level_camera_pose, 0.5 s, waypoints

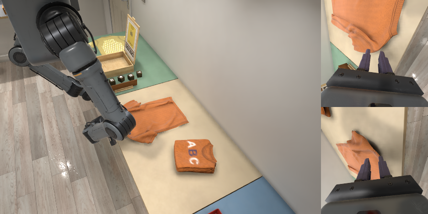R -152 1010 771, 55 77 32, -71 63 -31, 26. L -256 1009 982, 59 77 24, -67 64 -37, 26. Base. Camera 1861, 3 71 70, 100 -5 0
R462752443555577532429563469026 L436752495559577524433564463026 B500500500

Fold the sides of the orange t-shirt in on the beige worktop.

R463742441549583524416553487038 L435742497552583518418555482036
